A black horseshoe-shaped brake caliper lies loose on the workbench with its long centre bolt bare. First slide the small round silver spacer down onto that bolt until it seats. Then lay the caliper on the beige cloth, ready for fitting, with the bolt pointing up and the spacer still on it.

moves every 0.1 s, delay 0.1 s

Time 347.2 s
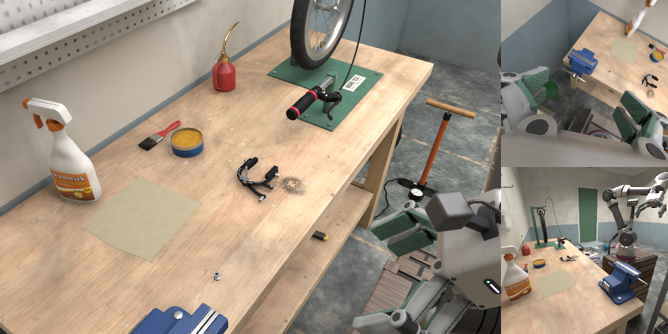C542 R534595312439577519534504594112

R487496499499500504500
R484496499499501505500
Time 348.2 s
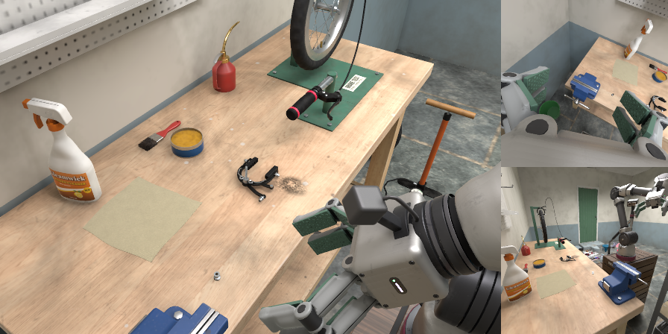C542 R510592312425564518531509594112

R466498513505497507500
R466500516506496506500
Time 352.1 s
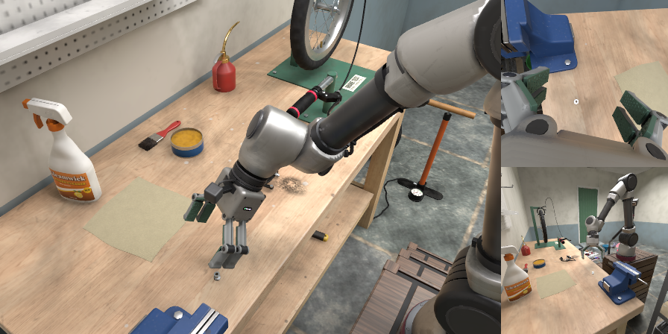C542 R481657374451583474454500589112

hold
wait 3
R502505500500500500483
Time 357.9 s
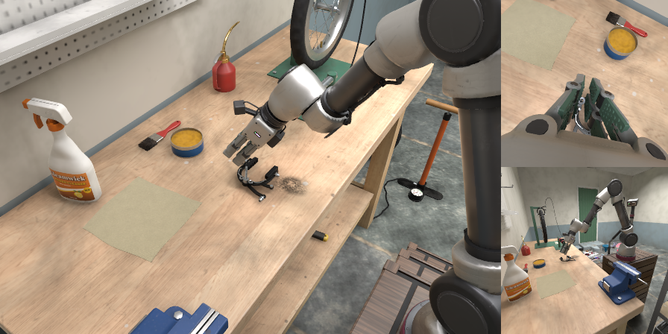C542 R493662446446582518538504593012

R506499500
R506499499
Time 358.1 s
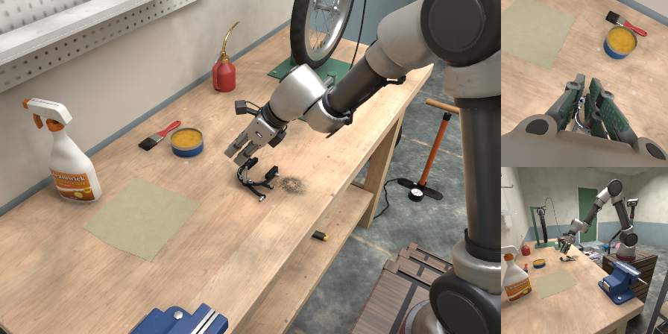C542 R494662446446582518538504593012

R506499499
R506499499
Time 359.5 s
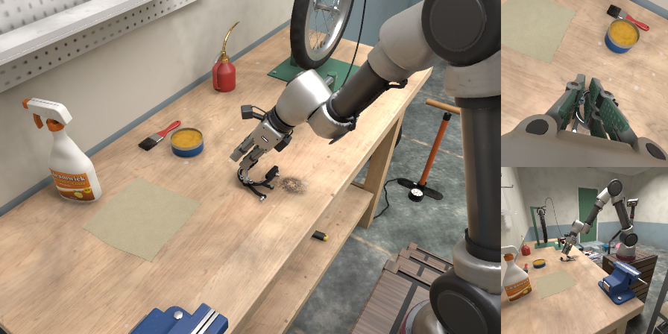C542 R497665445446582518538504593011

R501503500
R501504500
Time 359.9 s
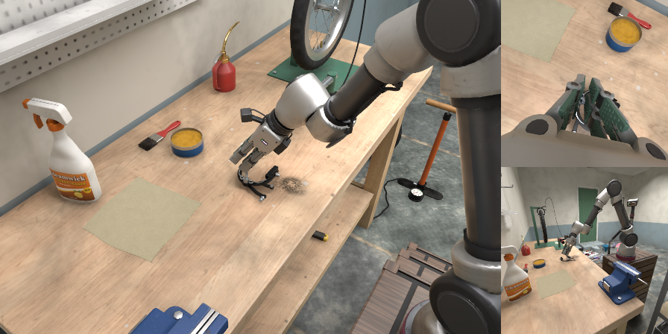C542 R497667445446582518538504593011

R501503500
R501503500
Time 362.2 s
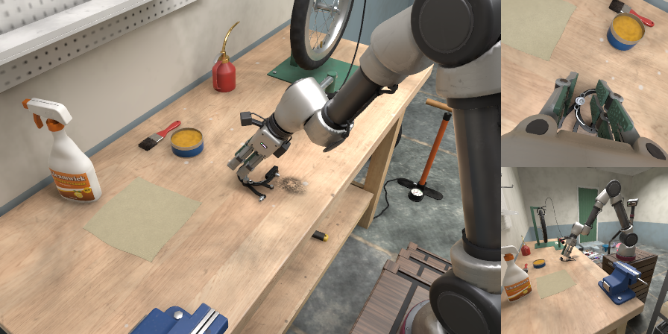C542 R497669445446582518538504593034

R501510500
R501515500
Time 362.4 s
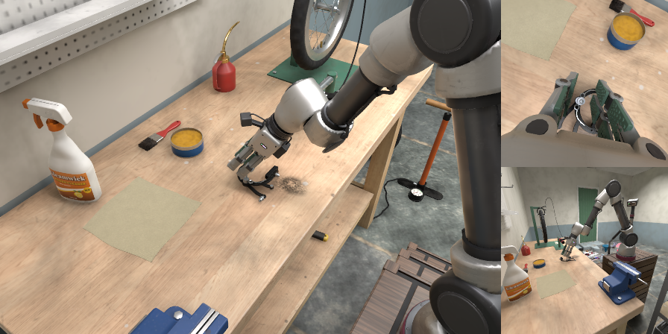C542 R497670445446582518538504593034

R501517500
R501514500
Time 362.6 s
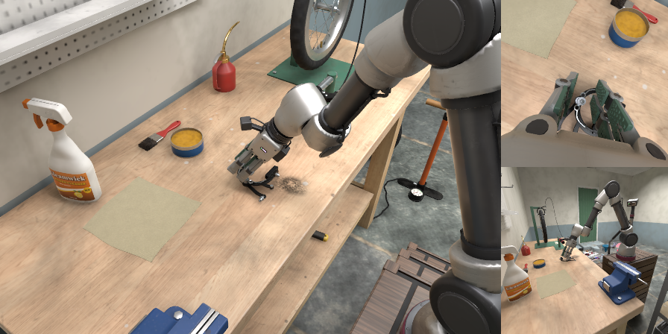C542 R497673445446582518538504593034

R501511500
R501506500
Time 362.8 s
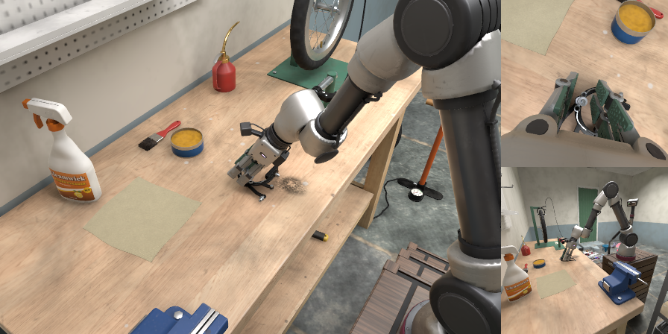C542 R497677445446582518537504593034

R501502500
hold
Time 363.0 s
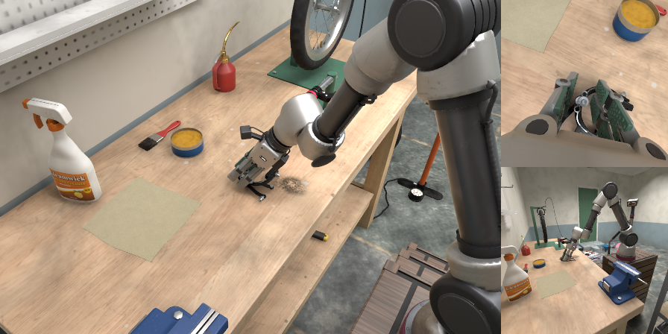C542 R497679445446582518538504593034

hold
R501498500500500500466
hold
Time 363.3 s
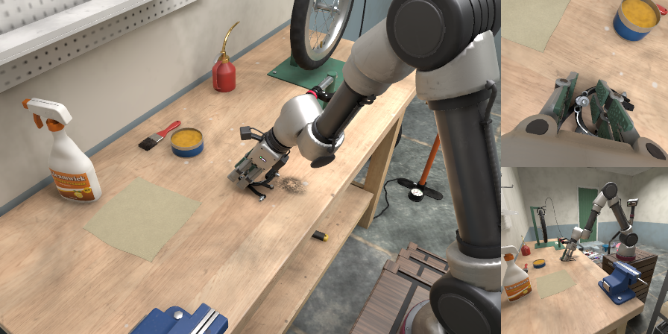C542 R497679445446582518538504593034

hold
hold
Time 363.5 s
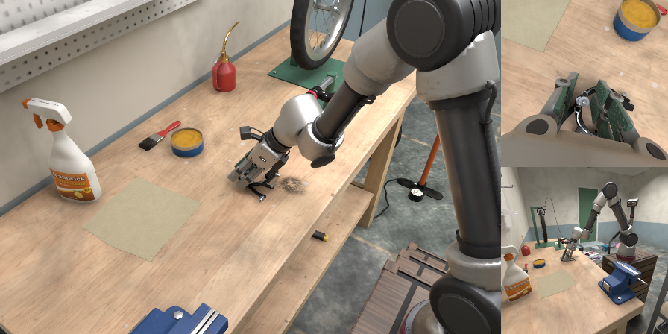C542 R497679445446582518538504593026

hold
hold
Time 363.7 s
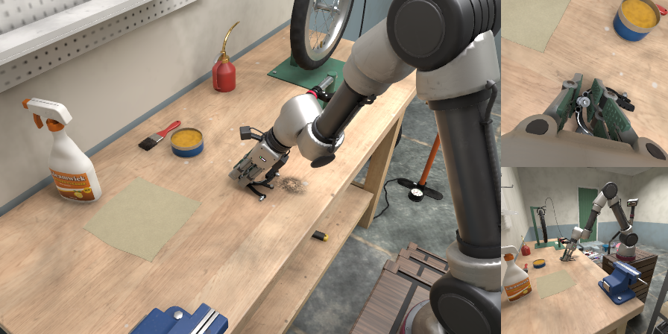C542 R497679445446582518538504593019

hold
R501499500
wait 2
R500495500
R498490499
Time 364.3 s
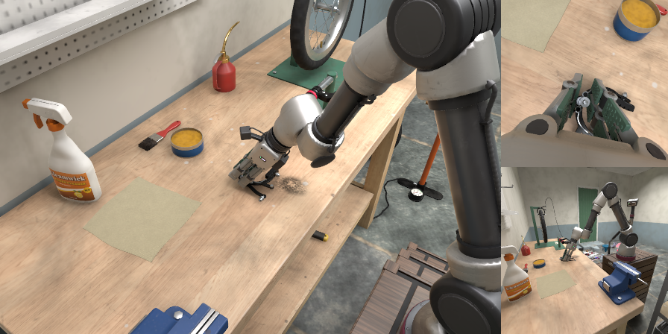C542 R497679445446583518538504593019

R494484496
R489480493500499500500
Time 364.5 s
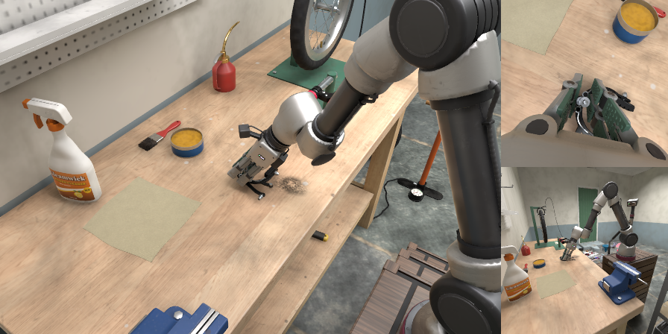C542 R496677445447583518538504593019

R481478490500497500500
R473479486500496501500
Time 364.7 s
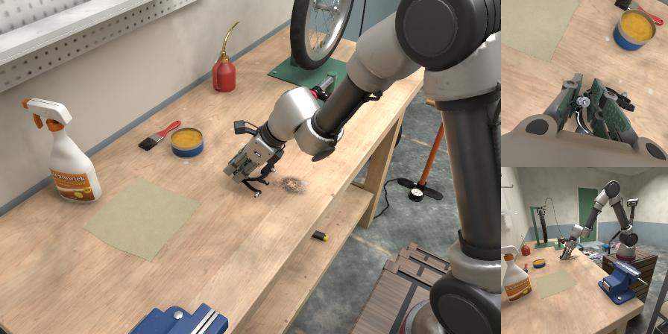C542 R493673443447583518537504593019

R465481482500495501500
R460485479499493500500
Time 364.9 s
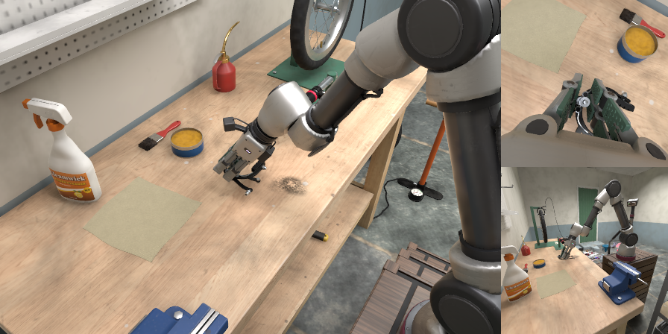C542 R486669440446582516534504594019

R457488478499492500500
R457492478500492501500
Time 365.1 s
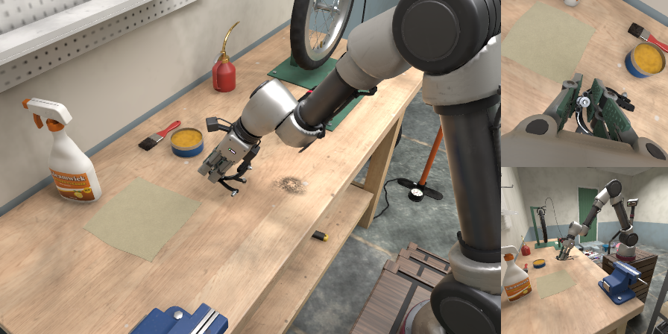C542 R477666435446583513529504596019

R456494478500493501500
R456497477500493501500
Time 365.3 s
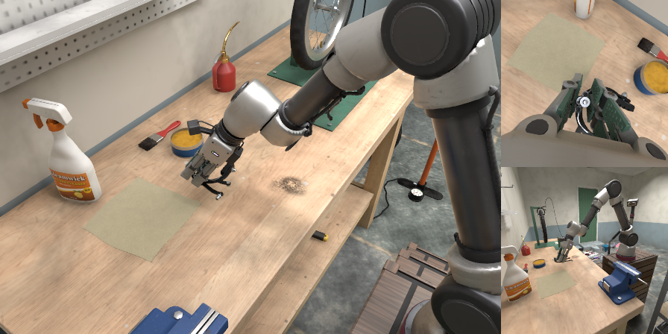C542 R467665430445583511524504597019

R456500477500492501500
R457502477499492501500
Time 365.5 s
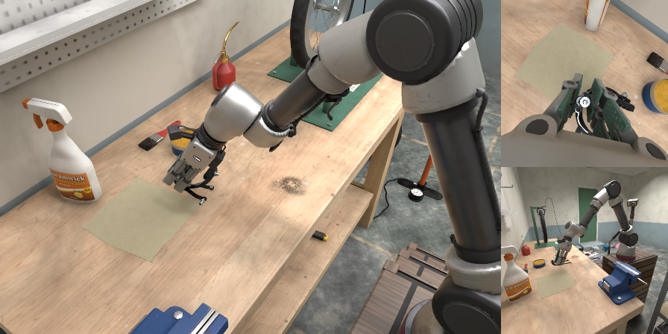C542 R455665424444583507518504598019

R457505478499493501500
R458507479500493501500
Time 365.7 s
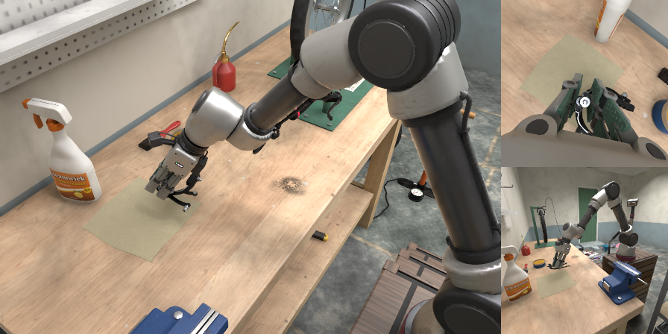C542 R448666421444583504514504599019

R464509481500494501500
R472510485500496500500
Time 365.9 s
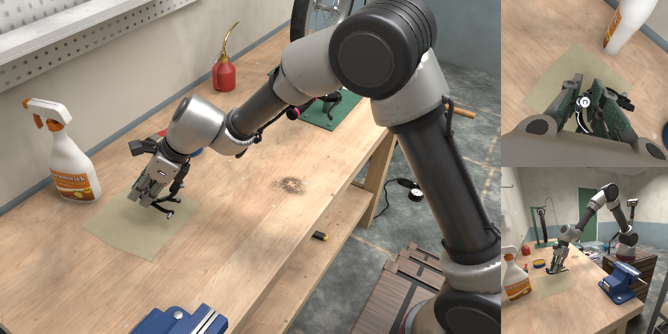C542 R439668416444583502509504600019

R482510490500497500500
R488508494
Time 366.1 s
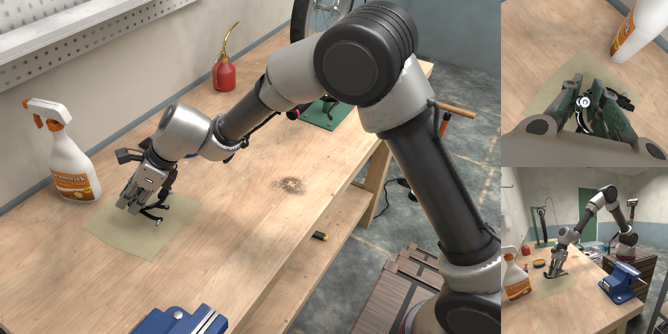C542 R434671413444583500507504600019

R495506497
R498503498
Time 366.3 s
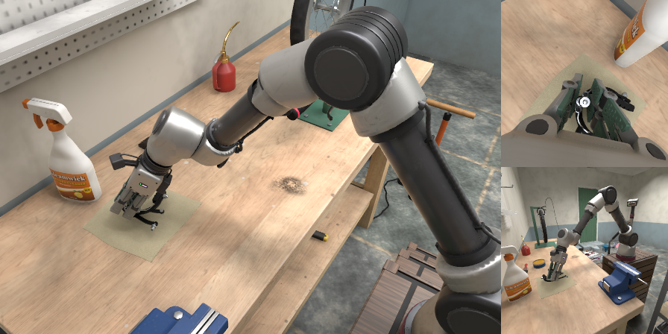C542 R431673412444583499506504600019

hold
R501499500
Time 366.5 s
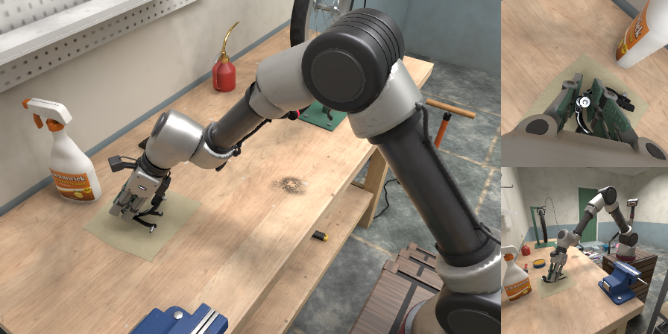C542 R431674412444583499505504600019

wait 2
R502498501
R502500501
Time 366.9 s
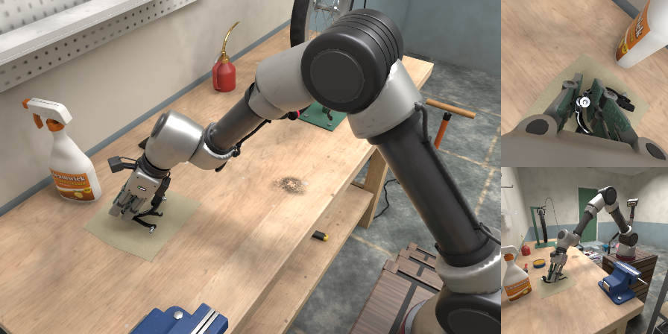C542 R431674412444583500506504600019

R502501500
R501502500
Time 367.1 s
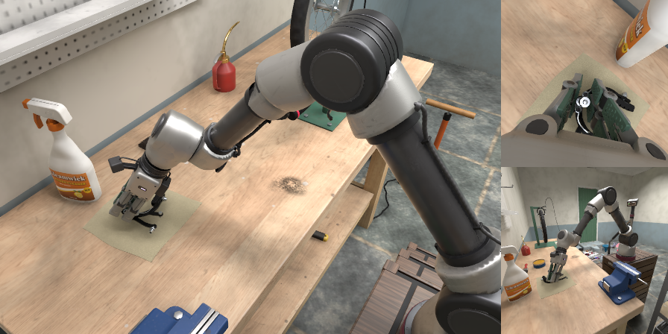C542 R431675412444583499506505600019

R501502500
R502503500
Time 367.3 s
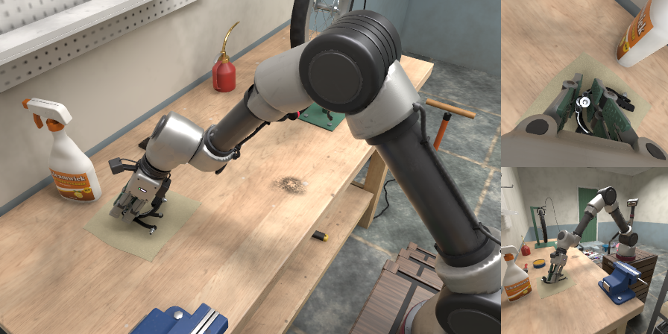C542 R431676412444583499505504600019

R502503500
R502503500
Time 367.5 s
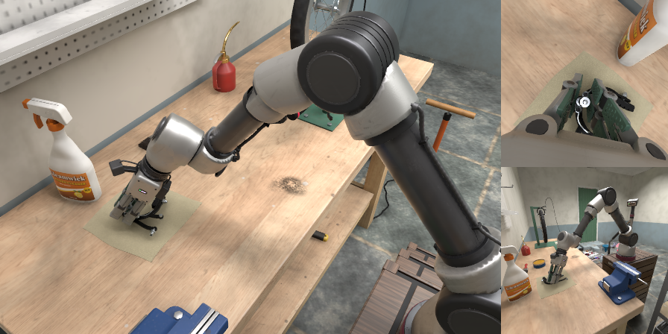C542 R431677412444583499505504600019

R502502500
R502502500
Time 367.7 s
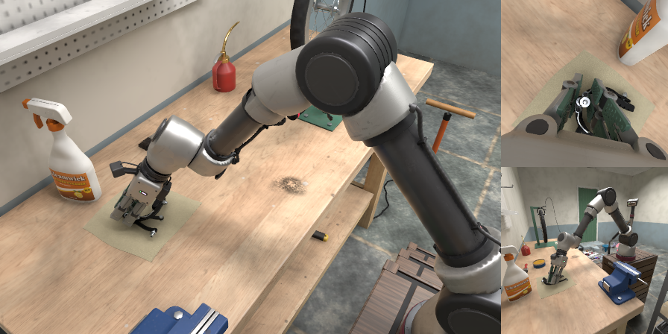C542 R431678412444583499506504600019

R501502501
R501502501
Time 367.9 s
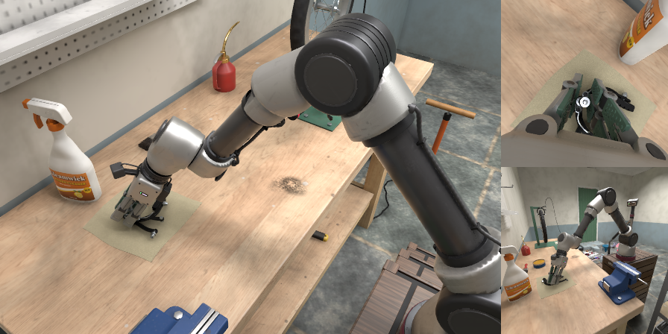C542 R431678412444583500506504600019

R502498500
hold
hold
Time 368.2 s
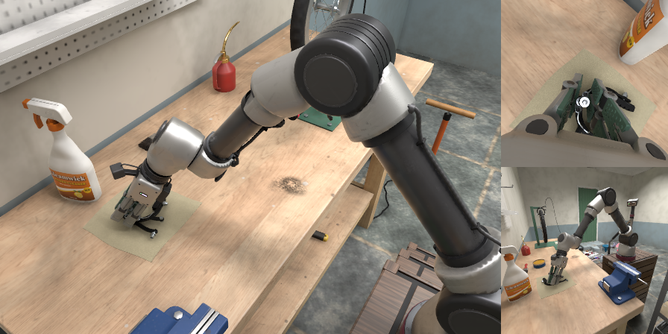C542 R431678412444583500506504600019

hold
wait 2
R501498500500500501523
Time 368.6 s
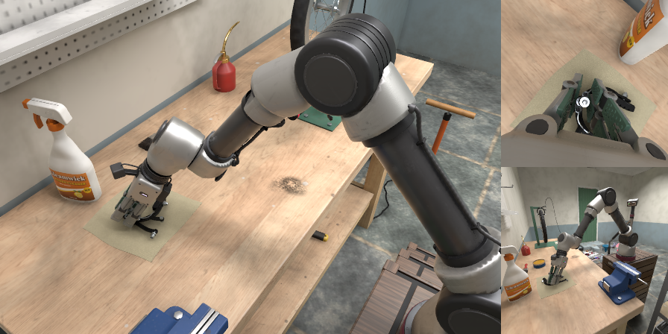C542 R431678412444583500506504600019

hold
hold
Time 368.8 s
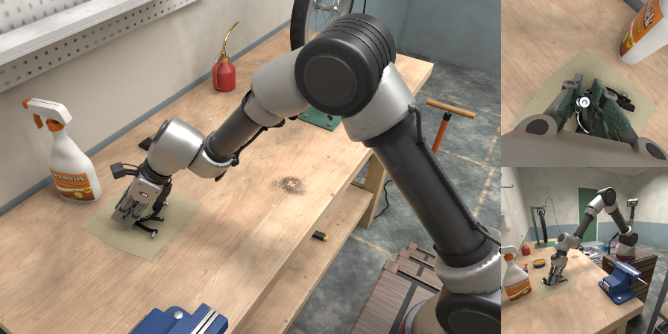C542 R431678412443582500505504600019

hold
hold
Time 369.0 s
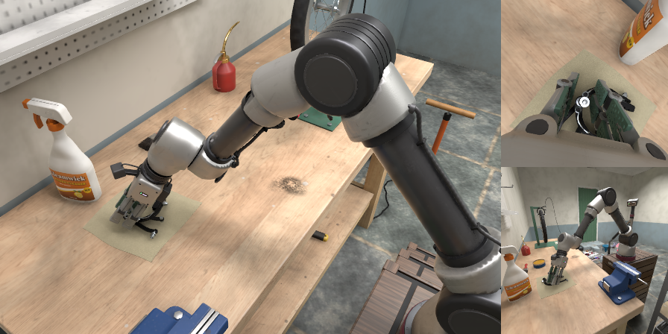C542 R431678412443582500506504600041

hold
hold
R502494501
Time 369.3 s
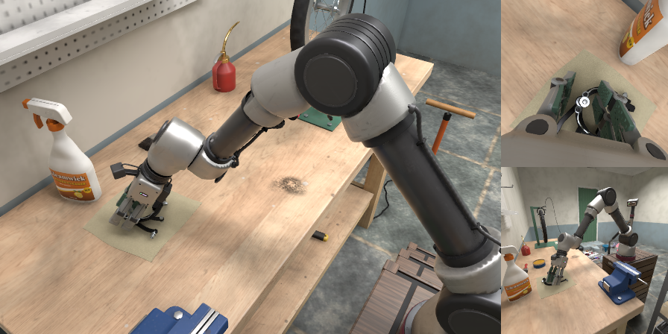C542 R431678412443582500506504600042

R504488501
R506478500
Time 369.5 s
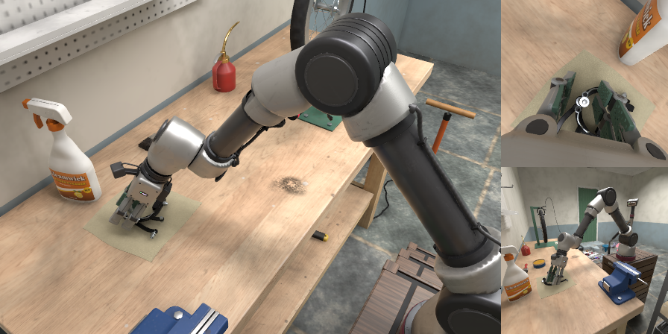C542 R431677412443582500505504600042

R509470500500500500513
R515462500
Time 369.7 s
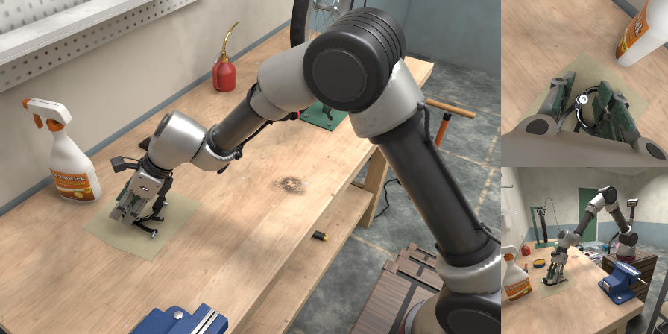C542 R433671412443582500506504600042

R522455501499500500532
R527453501
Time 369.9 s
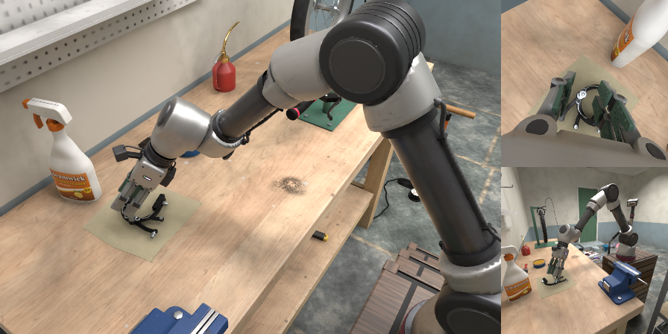C542 R436664412443582500506504600044

R530455501500500500530
R528462501
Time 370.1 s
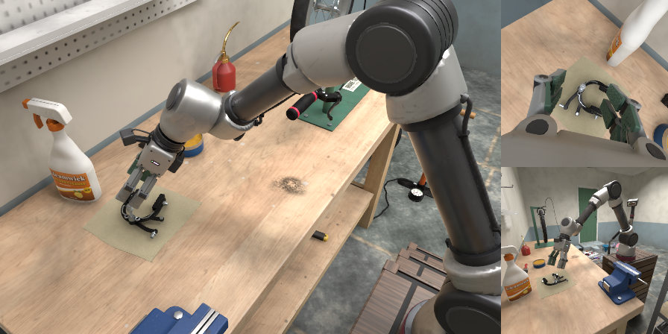C542 R441655412443582500506504600078

R524470500
R517480501
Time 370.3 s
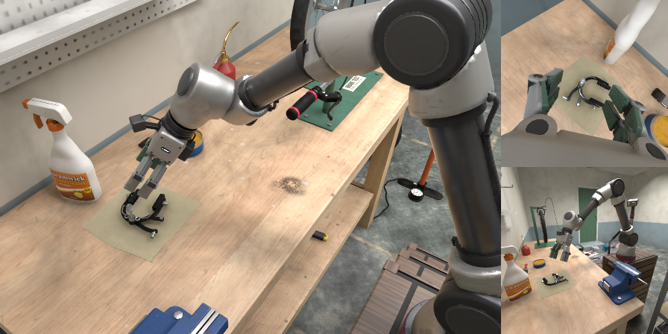C542 R448646412443582501506504600080

R511488500
R506494501
